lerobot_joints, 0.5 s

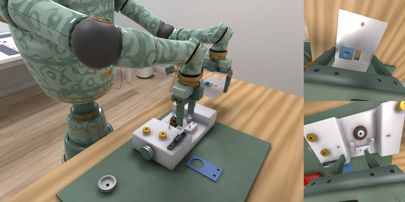R joints 85 24 -101 88 108 -89 112, 480 -102 120, 0 1 -100, 34 94 1, 59. L joints 54 15 -42 72 89 -131 -28, 543 159 118, 0 0 -100, 94 -34 0, 106. Torso joints 400. Base. Camera 561 -682 513, -28 82 -51, 95 32 0
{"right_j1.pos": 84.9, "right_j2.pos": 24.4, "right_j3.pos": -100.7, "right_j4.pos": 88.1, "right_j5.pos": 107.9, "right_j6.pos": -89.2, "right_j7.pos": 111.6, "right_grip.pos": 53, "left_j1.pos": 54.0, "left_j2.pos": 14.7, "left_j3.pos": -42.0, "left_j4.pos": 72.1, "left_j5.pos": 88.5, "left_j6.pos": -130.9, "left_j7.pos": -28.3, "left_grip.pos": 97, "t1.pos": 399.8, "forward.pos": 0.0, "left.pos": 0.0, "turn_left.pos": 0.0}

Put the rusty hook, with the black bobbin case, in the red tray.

{"right_j1.pos": 84.5, "right_j2.pos": 18.6, "right_j3.pos": -104.0, "right_j4.pos": 91.2, "right_j5.pos": 105.5, "right_j6.pos": -86.7, "right_j7.pos": 120.1, "right_grip.pos": 53, "left_j1.pos": 54.1, "left_j2.pos": 14.7, "left_j3.pos": -42.0, "left_j4.pos": 72.2, "left_j5.pos": 88.6, "left_j6.pos": -131.0, "left_j7.pos": -28.2, "left_grip.pos": 86, "t1.pos": 399.9, "forward.pos": 0.0, "left.pos": 0.0, "turn_left.pos": 0.0}
